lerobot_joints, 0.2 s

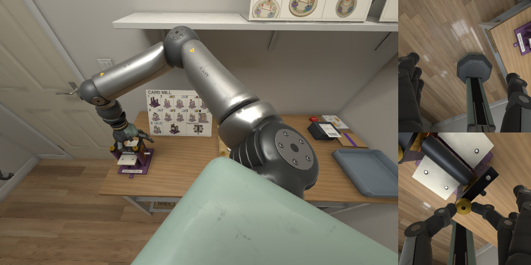R joints 110 28 -121 93 -69 16 -107, 568 -183 182, 0 -2 -100, -16 -99 2, 19, tips 0 -20 144, 23 78 145, 0 16 146, -23 79 145. L joints 133 21 -130 83 -73 41 -125, 595 192 373, 0 0 -100, 0 -100 0, 126, tips 0 76 145, 23 -74 147, 0 -74 147, -23 -74 147. Torso joints 818. Base. Head -54 48. Camera 103 -64 703, 39 -54 -75, -81 -59 0
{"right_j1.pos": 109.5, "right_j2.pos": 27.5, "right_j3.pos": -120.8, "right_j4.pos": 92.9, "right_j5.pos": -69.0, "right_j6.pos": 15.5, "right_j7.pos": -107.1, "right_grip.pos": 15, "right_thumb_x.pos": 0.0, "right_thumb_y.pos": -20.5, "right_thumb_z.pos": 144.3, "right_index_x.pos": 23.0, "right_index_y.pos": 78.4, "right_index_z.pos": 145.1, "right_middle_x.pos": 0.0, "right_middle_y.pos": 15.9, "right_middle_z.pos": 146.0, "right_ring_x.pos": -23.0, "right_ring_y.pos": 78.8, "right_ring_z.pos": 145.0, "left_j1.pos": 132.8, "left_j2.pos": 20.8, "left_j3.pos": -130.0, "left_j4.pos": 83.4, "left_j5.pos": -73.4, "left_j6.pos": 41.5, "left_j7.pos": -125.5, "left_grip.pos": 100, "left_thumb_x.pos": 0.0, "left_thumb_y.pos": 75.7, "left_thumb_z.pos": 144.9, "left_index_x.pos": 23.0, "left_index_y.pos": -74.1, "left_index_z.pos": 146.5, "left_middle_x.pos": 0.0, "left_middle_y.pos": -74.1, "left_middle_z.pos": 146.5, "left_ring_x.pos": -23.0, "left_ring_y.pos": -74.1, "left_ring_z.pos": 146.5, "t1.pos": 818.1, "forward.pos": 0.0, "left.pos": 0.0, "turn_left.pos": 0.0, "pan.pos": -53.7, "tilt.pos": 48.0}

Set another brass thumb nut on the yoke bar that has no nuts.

{"right_j1.pos": 109.0, "right_j2.pos": 27.5, "right_j3.pos": -120.6, "right_j4.pos": 92.6, "right_j5.pos": -69.1, "right_j6.pos": 15.3, "right_j7.pos": -105.2, "right_grip.pos": 3, "right_thumb_x.pos": 0.0, "right_thumb_y.pos": -4.5, "right_thumb_z.pos": 138.7, "right_index_x.pos": 23.0, "right_index_y.pos": 78.0, "right_index_z.pos": 145.2, "right_middle_x.pos": 0.0, "right_middle_y.pos": -5.1, "right_middle_z.pos": 137.0, "right_ring_x.pos": -23.0, "right_ring_y.pos": 78.4, "right_ring_z.pos": 145.1, "left_j1.pos": 132.8, "left_j2.pos": 20.8, "left_j3.pos": -130.0, "left_j4.pos": 83.4, "left_j5.pos": -73.4, "left_j6.pos": 41.5, "left_j7.pos": -125.5, "left_grip.pos": 100, "left_thumb_x.pos": 0.0, "left_thumb_y.pos": 75.7, "left_thumb_z.pos": 144.9, "left_index_x.pos": 23.0, "left_index_y.pos": -74.1, "left_index_z.pos": 146.5, "left_middle_x.pos": 0.0, "left_middle_y.pos": -74.1, "left_middle_z.pos": 146.5, "left_ring_x.pos": -23.0, "left_ring_y.pos": -74.1, "left_ring_z.pos": 146.5, "t1.pos": 818.1, "forward.pos": -0.1, "left.pos": 0.0, "turn_left.pos": 0.0, "pan.pos": -53.7, "tilt.pos": 48.0}
